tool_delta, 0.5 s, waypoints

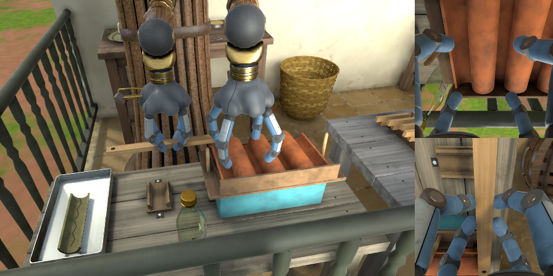R -118 511 660, 1 100 -8, 58 6 81, 35, tips 0 -27 178, 28 2 178, 1 28 177, -25 -1 178. L 73 467 578, 2 100 -9, 58 6 81, 118, tips 0 69 179, 69 0 179, 0 -69 179, -69 0 179. Camera 655, -2 60 80, 100 3 0

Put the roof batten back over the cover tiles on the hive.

R508508499500500500485t502512494i482488491m489486493r514511493 L500500500500500500501t500500500i500500500m500500500r500500500
